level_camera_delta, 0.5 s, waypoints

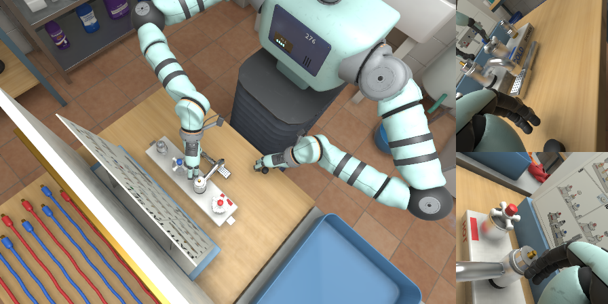R -36 771 266, 0 100 0, -7 0 -100, 45, tips 13 10 104, 19 66 105, 5 69 105. L 206 843 294, 0 100 0, 99 0 11, 42, tips 13 -12 104, 20 -66 105, 5 -67 105. Base. Camera 881, 8 92 38, 100 -9 0

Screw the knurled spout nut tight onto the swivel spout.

R546501487501499500501t500500500i501502500m500500500 L501500500500500500501t500500500i500500500m500499500
